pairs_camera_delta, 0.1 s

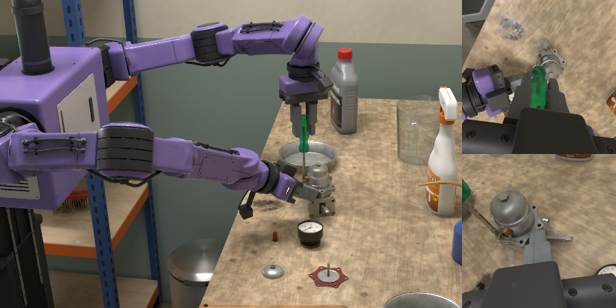R 175 87 1693, 76 27 59, 50 35 -79, 0. L 159 -54 1687, 5 90 43, 96 -15 22, 23. Camera 878, -4 -90 -43

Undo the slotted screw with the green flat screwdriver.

R: position x=+1 y=+7 z=+4 rotation rx=-0.3 ry=-0.4 rz=+0.8 grip=+1 | L: position x=+2 y=+2 z=+1 rotation rx=+0.0 ry=+0.1 rz=+0.1 grip=-23
